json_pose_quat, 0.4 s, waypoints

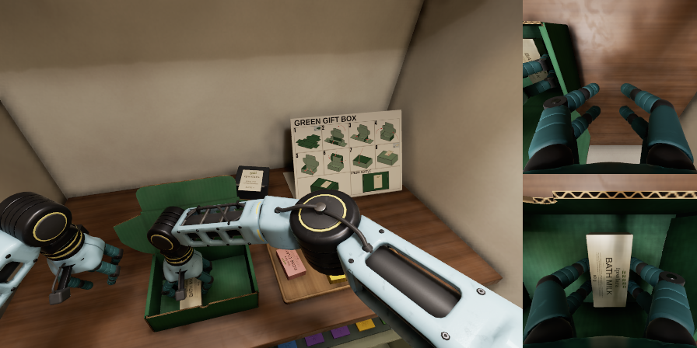R 481 87 844, 0 0 -100, -2 100 0, 44, tips 18 -30 130, 19 30 131, -19 30 131, -19 -31 131. L 490 258 950, 17 0 -99, 0 100 0, 28, tips 19 22 131, 19 -22 131, -19 -22 131, -19 22 131. Base. Head -13 38. Camera 139 -17 1444, 77 -17 -61, -22 -98 0
{"right": {"position": [0.481, 0.087, 0.844], "rotation": [0.001, 0.008, -1.000, 0.001], "gripper": 0.044, "thumb": [0.018, -0.030, 0.130], "index": [0.019, 0.030, 0.131], "middle": [-0.019, 0.030, 0.131], "ring": [-0.019, -0.031, 0.131]}, "left": {"position": [0.490, 0.258, 0.950], "rotation": [0.086, -0.002, 0.996, 0.000], "gripper": 0.028, "thumb": [0.019, 0.022, 0.131], "index": [0.019, -0.022, 0.131], "middle": [-0.019, -0.022, 0.131], "ring": [-0.019, 0.022, 0.131]}, "base": [0.000, 0.000, 0.000], "head": [-0.220, 0.659]}

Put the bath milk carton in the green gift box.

{"right": {"position": [0.481, 0.087, 0.839], "rotation": [0.000, 0.007, -1.000, 0.000], "gripper": 0.030, "thumb": [0.018, -0.018, 0.128], "index": [0.019, 0.011, 0.126], "middle": [-0.019, 0.012, 0.127], "ring": [-0.019, -0.012, 0.126]}, "left": {"position": [0.490, 0.259, 0.950], "rotation": [0.086, -0.002, 0.996, 0.001], "index": [0.019, -0.022, 0.132], "middle": [-0.019, -0.021, 0.131]}}
